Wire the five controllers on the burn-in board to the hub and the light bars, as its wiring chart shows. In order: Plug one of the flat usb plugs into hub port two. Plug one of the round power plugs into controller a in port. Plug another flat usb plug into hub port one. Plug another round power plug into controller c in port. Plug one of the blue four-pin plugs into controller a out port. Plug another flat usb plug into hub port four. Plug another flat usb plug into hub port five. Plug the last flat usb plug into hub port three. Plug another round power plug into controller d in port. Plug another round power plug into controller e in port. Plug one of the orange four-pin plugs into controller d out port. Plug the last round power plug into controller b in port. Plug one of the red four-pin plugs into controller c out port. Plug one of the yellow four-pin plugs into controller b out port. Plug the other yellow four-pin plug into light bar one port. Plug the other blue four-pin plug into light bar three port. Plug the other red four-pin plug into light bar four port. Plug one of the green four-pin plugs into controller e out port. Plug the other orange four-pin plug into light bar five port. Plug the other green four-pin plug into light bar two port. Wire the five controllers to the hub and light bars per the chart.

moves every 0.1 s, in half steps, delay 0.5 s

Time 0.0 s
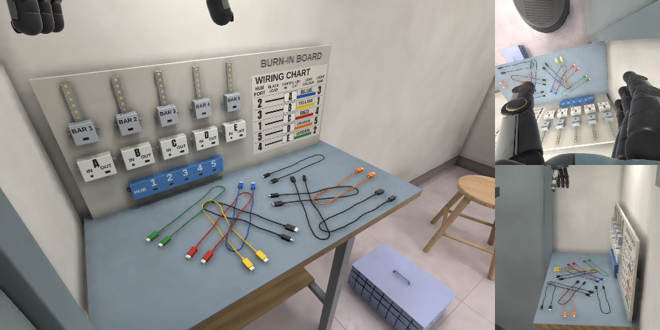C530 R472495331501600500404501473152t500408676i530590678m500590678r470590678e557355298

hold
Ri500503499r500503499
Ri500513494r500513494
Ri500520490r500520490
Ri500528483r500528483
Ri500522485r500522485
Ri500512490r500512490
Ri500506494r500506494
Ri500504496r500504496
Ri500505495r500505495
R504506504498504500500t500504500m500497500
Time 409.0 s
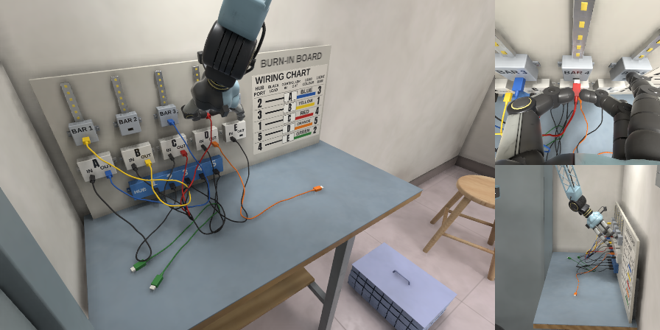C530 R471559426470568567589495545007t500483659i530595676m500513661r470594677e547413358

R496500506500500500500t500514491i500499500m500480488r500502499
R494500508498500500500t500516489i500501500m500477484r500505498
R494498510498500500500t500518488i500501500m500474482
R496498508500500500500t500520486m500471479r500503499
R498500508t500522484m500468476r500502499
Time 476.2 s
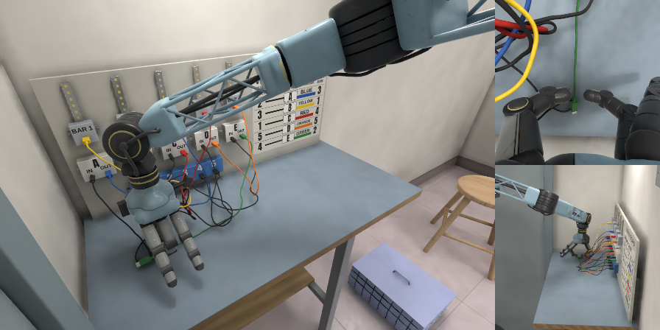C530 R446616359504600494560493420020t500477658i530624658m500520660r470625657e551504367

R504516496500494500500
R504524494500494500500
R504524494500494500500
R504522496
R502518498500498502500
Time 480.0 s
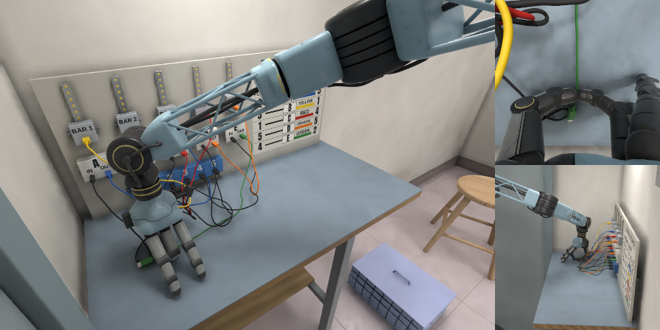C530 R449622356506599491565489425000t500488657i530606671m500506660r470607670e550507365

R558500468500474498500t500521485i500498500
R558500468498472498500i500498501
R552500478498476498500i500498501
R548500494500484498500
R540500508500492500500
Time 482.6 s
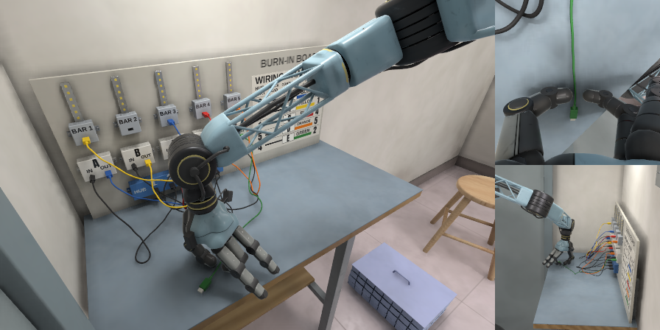C530 R481622346510599494589489455016t500480658i530623658m500519660r470621661e575502375

R500474492508470496500
R498478488510460494500
R496482488514452494500r500501499
R500486486516446496500
R500488486516444496500e462464496
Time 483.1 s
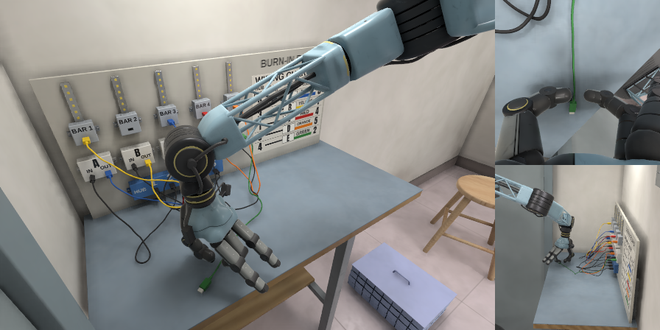C530 R481617346511599496590489458020t500478658i530625657m500521660r470621660e575500376

R500488486518446498500e468468496
R500488486518446500500
R502488486516444502500
R502488486516444504500
R502488486516446506500e494468502
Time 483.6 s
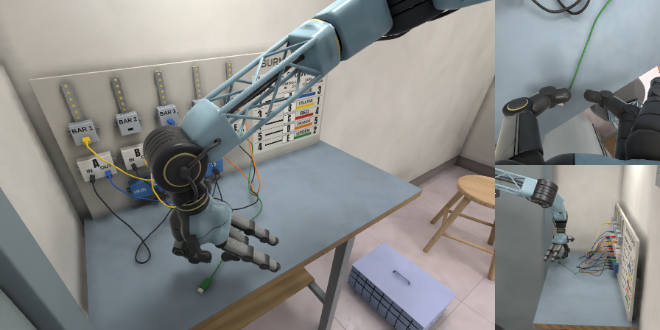C530 R481612343512598513599488498020t500477658i530625657m500521660r470625656e566490376

R502488486514446508500
R502490488512446510500
R502490492512444510500
R504492492512444512500
R504496496510446514500e532482510
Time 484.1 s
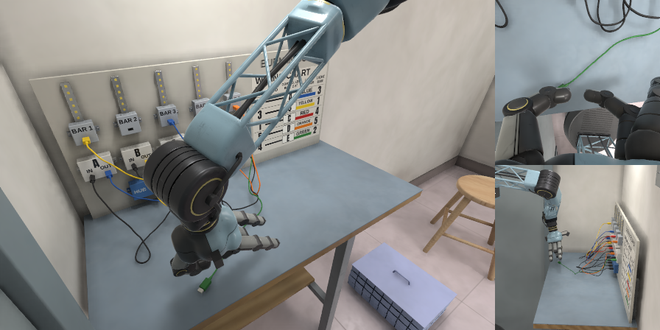C530 R481609340499595532588486546020t500477658i530625657m500521660r470625656e559479375

R504500500508446514500
R502504506508444516500
R502508506506444516500
R502508508502444516500
R502508510500444518500
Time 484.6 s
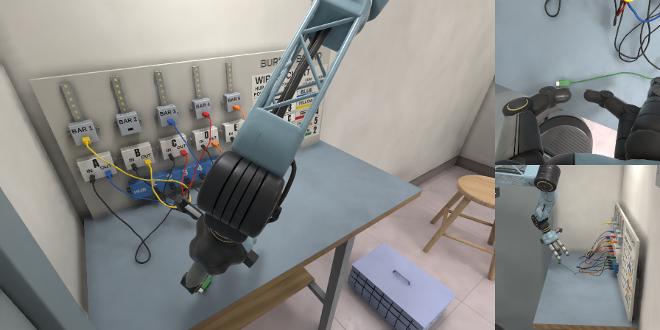C530 R481606337472589535555485582020t500477658i530625657m500521660r470625656e560470377

R502508512498444518500
R500508512496444518500
R500508514496444518500e602538510
R500508512494446516500e600550506
R500508512492446516500e590560500
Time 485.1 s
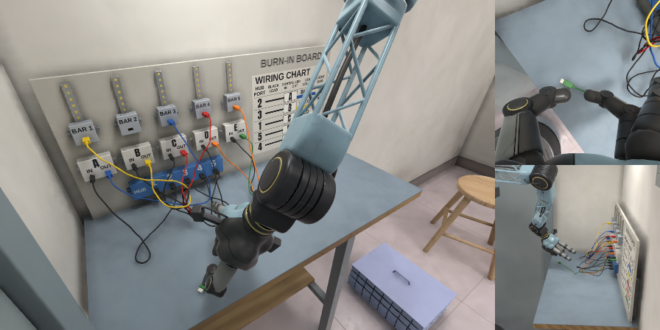C530 R480608338446582518508484598020t500477658i530625657m500521660r470625656e572466380

R498506514490448514500
R498508514490448512500
R498508512490454512500e548578488
R498506512490464510500
R498502508492478506500
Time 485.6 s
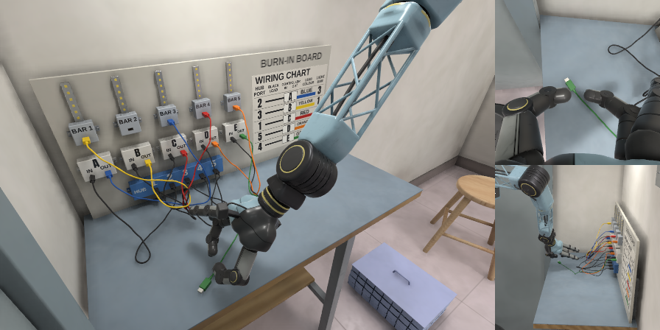C530 R480609339433573484461484591020t500477658i530625657m500521660r470625656e594472383

R498502504496488502500
hold
hold
hold
R494508496498500500500
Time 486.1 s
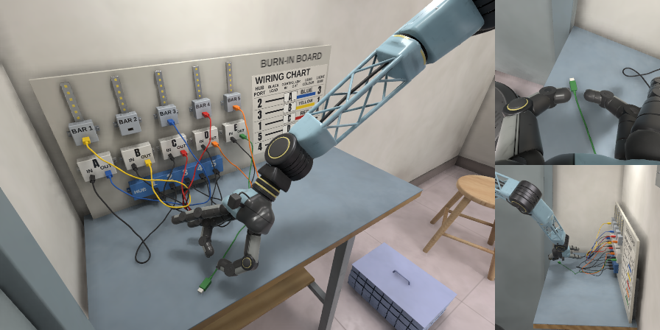C530 R480611341440564452429484568020t500477658i530625657m500521660r470625656e607488381

R488518490498498500500
R484530486
R482534484500498500500
R486532486500498500500
R492524494
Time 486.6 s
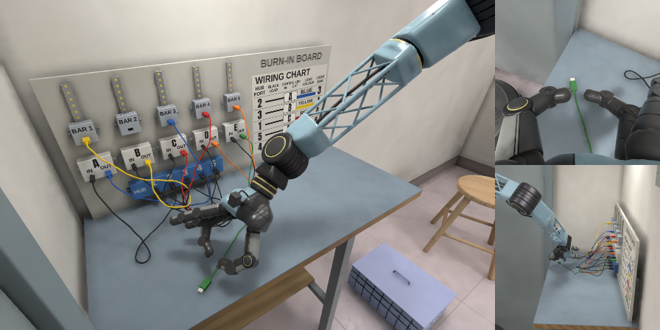C530 R480611341441563449427485566020t500477658i530625657m500521660r470625656e607491381

R496518496500500500500
R498514498
R498510498
hold
hold
